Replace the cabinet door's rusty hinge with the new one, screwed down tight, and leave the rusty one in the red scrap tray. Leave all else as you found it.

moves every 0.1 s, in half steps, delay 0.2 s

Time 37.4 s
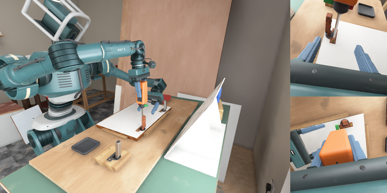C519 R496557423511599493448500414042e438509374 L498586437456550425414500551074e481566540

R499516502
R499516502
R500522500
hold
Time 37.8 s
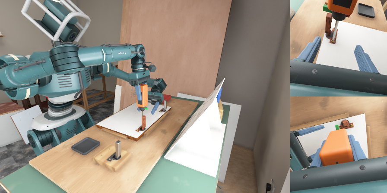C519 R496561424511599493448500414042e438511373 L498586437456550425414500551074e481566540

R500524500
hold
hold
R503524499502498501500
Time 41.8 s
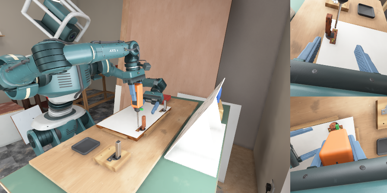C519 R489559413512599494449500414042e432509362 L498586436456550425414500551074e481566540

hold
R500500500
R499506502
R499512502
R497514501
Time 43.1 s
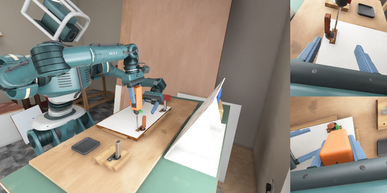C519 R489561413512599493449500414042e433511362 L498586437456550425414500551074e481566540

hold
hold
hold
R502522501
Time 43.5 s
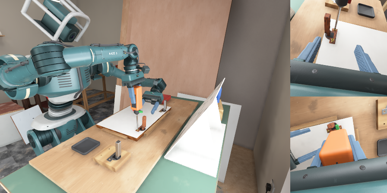C519 R489561413512599493449500414042e433511362 L498586437456550425414500551074e481566540

hold
hold
R501522498
hold
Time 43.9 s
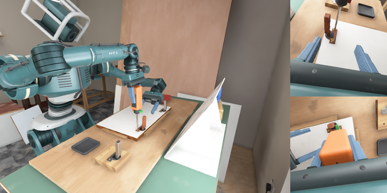C519 R489561413512599493449500414042e433511362 L498586437456550425414500551074e481566540

hold
R500522500
hold
hold
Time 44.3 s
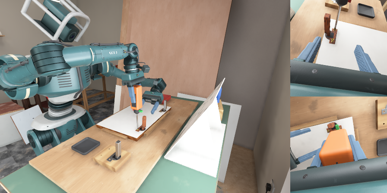C519 R489560413512599493449500414042e433510362 L498586437456550425414500551074e481566540

R503524499
R503524499
hold
R500524500
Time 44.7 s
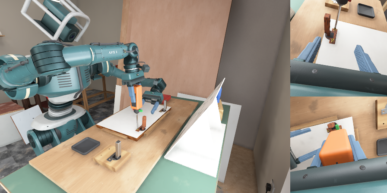C519 R489560413512599493449500414042e433510362 L498586437456550425414500551074e481566540

hold
R501524498
hold
R503524499
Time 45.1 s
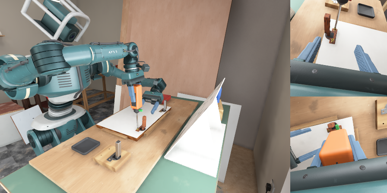C519 R489559413512599493449500414042e433510362 L498586437456550425414500551074e481566540

hold
hold
R501524498
hold
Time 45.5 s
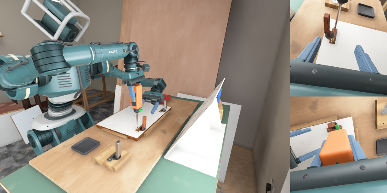C519 R489559413512599493449500414042e433510362 L498586437456550425414500551074e481566540

R500522500
R500516500
R500504500
R496482503
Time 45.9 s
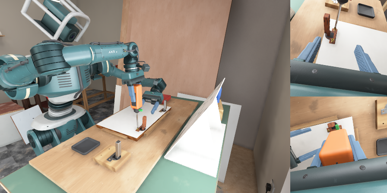C519 R489559413512599493449500414042e433510362 L498586437456550425414500551074e481566540

R488456503 L498500499501504498460
R465436499e480462490 L488494501504520482460
R445436489e468460474 L479490501508536466460
R433458465e456476449 L476486499509542460462
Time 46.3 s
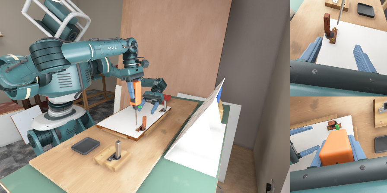C519 R486552414511599493449500414042e430506361 L497585437454553429418504556060e482565538

R428484443e444494433 L478488500511542459500
R424498432e436504426 L478488500511544459500
R425500430e429504430 L480486499509544458500
R425500430 L481488498509544458500
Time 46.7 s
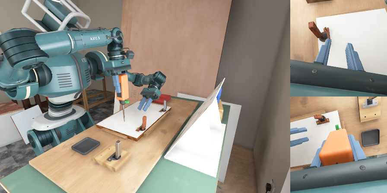C519 R472546405512599493449500414042e423503352 L493583437453570446440519578029e487563533

R425500430 L483492494511544459500
R425500430 L486496487511542459500
R423500429 L487498480509542458500
R422500431 L488502474509544458500
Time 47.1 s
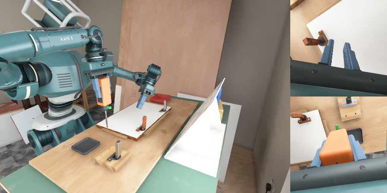C519 R454547388512599493449501414042e402506334 L489580435465589470481525595022e495559520

R424500432 L488508465509544458500e523474435
R425500430 L491514455509544460500e522464433
R425500430 L491518449509542460500e519460429
R425500430 L494522444510542461500e514462425
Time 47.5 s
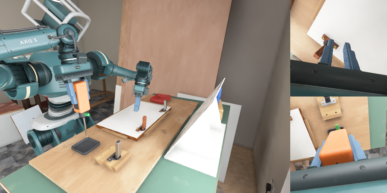C519 R438547373512599494449501414042e380511325 L487582428487598485521518596022e500554506

R425500430 L499526444509540462500
R425498430 L508538457504528473500
R429498436 L513544473503514486500
R456500463 L511530487
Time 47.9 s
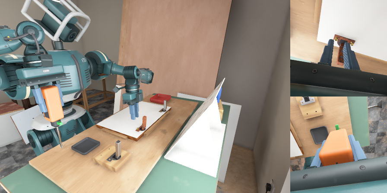C519 R421547357512599494449501414042e356518323 L488588416510599492550502587022e501549491

R486500487
R501498498499500502500 L502502501
hold
hold
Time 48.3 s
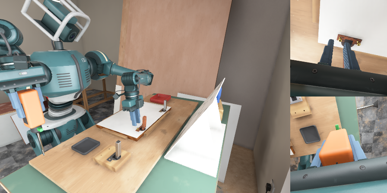C519 R416547352512599494449500414042e348521325 L489592415512599493551500586022e501551490

hold
L504516502498500499500
L506528501
L504530500
L501522498
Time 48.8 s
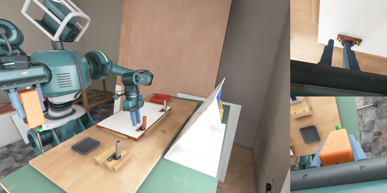C519 R416547352511599493449500414042e348521325 L489594415513599492551500586022e500552491

L499514502
L499506502
L500502500
hold
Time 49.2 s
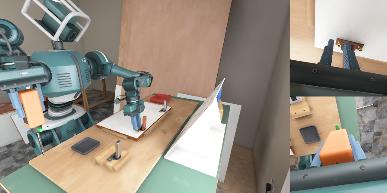C519 R416547352511599493449500414042e348521325 L490598415513599492551500586022e500554492

L500500500500500500478
hold
hold
hold
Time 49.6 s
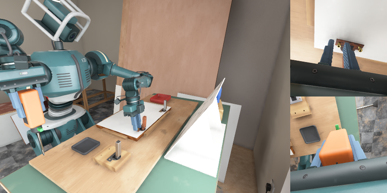C519 R416547352511599493449500414042e348521325 L490598415513599492551500586013e500554492

hold
hold
L492478489
L481458475
L459468451
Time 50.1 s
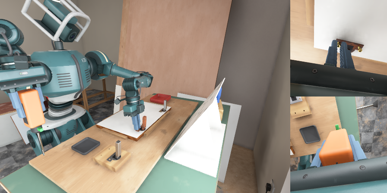C519 R416547352511599493449500414042e348521325 L490598415513599492551500586008e500554492

L443490430
L437498420e477494406
L435500419
L435500419
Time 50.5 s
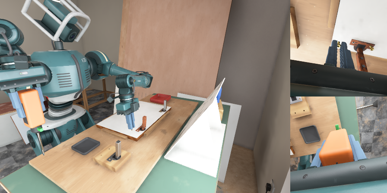C519 R416547352511599493449500414042e348521325 L480593403513599492551500586008e497551474

L435500419
L437500420499500502500
L437500423
L447508436
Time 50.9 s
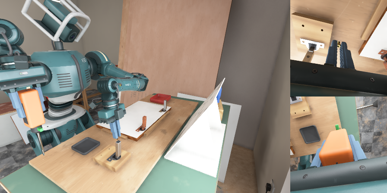C519 R416547352511599493449500414042e348521325 L467593385513599492551500586008e487551454

L459516451
L479512474
L493504492
hold
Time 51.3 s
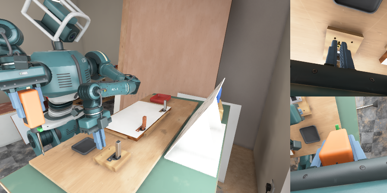C519 R416547352511599493449500414042e348521325 L457594373513599492551500586008e480551445

hold
L505508498
L510516498
L507516499
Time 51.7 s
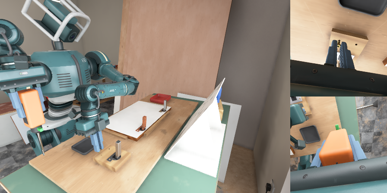C519 R416547352511599493449500414042e348521325 L457596371513599492551501586008e479551444

L503510499
L500508500
L500508500
hold
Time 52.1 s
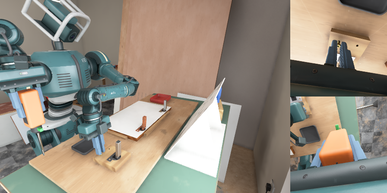C519 R416547352511599493449500414042e348521325 L458598371513599492551501586008e479552444

L500502500
hold
hold
L500500500500500500514
hold
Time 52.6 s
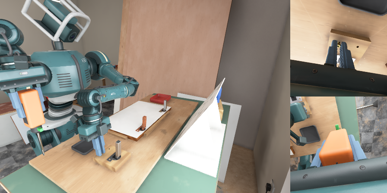C519 R416547352511599493449500414042e348521325 L458599371513599492551501586008e478553444

hold
hold
L503494504
L512466517e519480511
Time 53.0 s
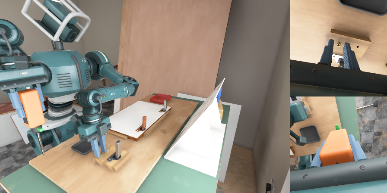C519 R416547352511599493449500414042e348521325 L458599371513599492551501586022e478553444

L526442537
L545456562
L561486581
L568500589
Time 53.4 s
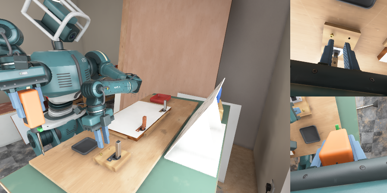C519 R416547352511599494449500414042e348521325 L463591379513599491551501586022e485549451

L569502591503500499500e552504594
L567502591e545498595
L567502591
L567502591
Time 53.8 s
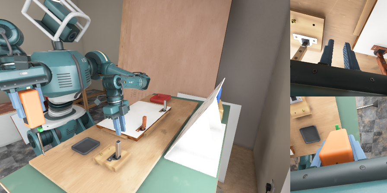C519 R416547352511599494449500414042e348521325 L477590399513599492551500586022e497550471

L567502591
L567502591501500498500
L564502584
L539500552
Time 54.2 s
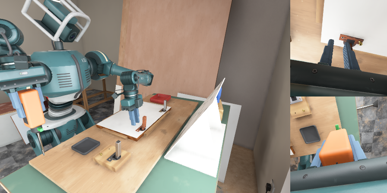C519 R416547352511599494449500414042e348521325 L491591419513599492551500586022e501551494

hold
L500500500
hold
L500504500
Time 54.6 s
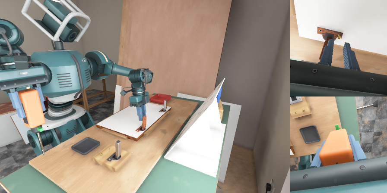C519 R416547352511599494449500414042e348521325 L496591425513599492551500586022e501550502

L500520500
L497534501e497510505
L497534501e497508505
L500524500
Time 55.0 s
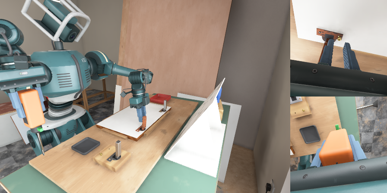C519 R416547352511599494449500414042e348521325 L496595425513599493551500586022e501551502

L500514500
L500508500
hold
hold
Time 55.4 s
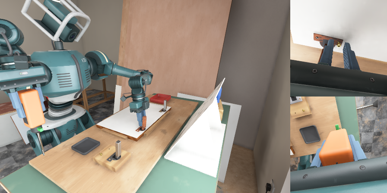C519 R416547352511599493449500414042e348521325 L496599425513599493551500586022e500553503

L499498502500500500478
hold
hold
hold
hold
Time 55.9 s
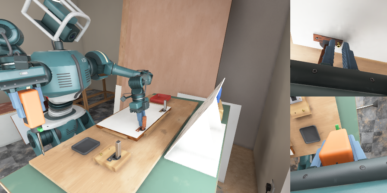C519 R416547352511599493449500414042e348521325 L496598426513599493551500586013e500553503

hold
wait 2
L492478489
L480460472
L461468448
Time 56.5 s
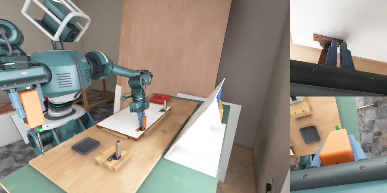C519 R416547352511599493449500414042e348521325 L496598426513599493551500586008e501552502

L445488426
L436500416
L436500413499500502500
L435498415e474496403
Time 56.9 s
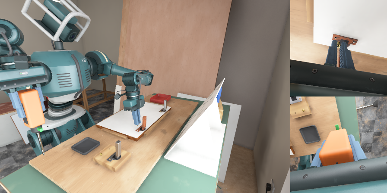C519 R416547352511599493449500414042e348521325 L488593415513599493551499586008e500552490

L435498415
L435500415
L439502419
L451512436500500500500
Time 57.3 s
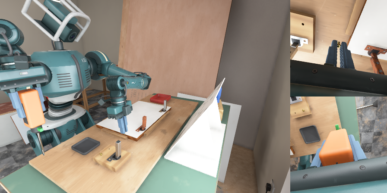C519 R416547352511599493449500414042e348521325 L473593393513599493551499586008e492551463

L465520454
L483514476
L495504493
hold
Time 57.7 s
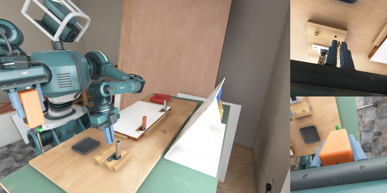C519 R416547352511599493449500414042e348521325 L463595381513599493551499586008e485552452

hold
hold
hold
L499506502
L498512504
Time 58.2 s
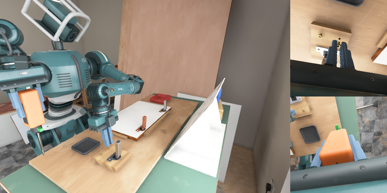C519 R416547352511599493449500414042e348521325 L463596380513599493551499586008e485552452

L499512502
L500510500
L500510500
L499508502
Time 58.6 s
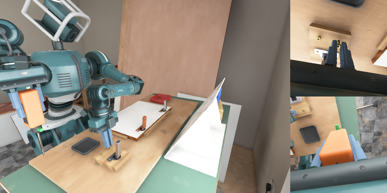C519 R416547352511599493449500414042e348521325 L463598381513599493551499586008e485553453

L500506500
hold
L500500500
hold
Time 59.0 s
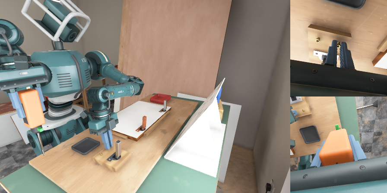C519 R416547352511599493449500414042e348521325 L463599381513599493551499586008e485554453

hold
hold
L500500500500500500514
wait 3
L505480507500500500518
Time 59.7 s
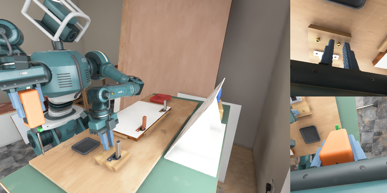C519 R416547352511599493449500414042e348521325 L463599381513599493551499586022e485554453

L517444519
L534434539e534470535
L553454561e550464562
L566474574500502500500e555464583
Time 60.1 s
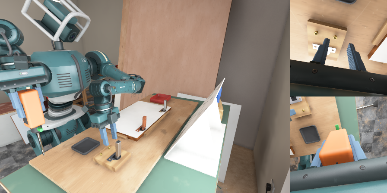C519 R416547352511599494449500414042e348521325 L467590385513599493551500586040e489550456

L571480579e549472591
L570482581
L569480578500500500500
L569480578
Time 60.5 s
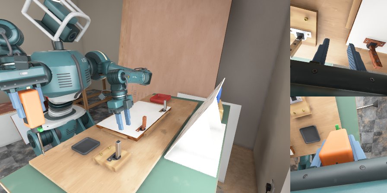C519 R416547352511599494449500414042e348521325 L481585402513599492552500585040e499544475

L568480580
L553486561
L526494528
hold
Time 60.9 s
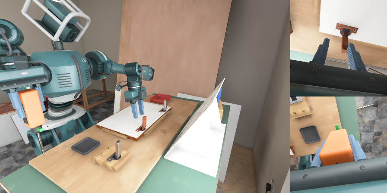C519 R416547352511599494449500414042e348521325 L494581417512599492552501586040e503543491

hold
hold
hold
L510528494505502504500
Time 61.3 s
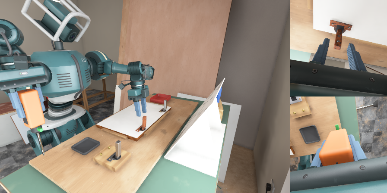C519 R416547352511599493449500414042e348521325 L495581419512599492552500585040e503543495

L521554488508502511500
L516556490
L505542494501500503500
L500524500
